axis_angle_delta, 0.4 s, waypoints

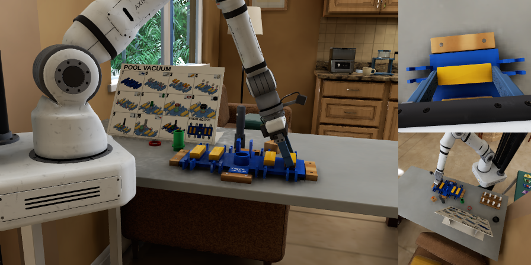R 635 -44 863, 30 -28 -91, -69 -72 0, 87. Base. Camera -60 -752 1169, 48 84 -24, 87 -49 2

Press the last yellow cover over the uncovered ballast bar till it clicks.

position: -0.1 0.0 -1.2; rotation: 0.56 0.82 0.15 0.2; gripper: 7.6
base: 0.0 0.0 0.0
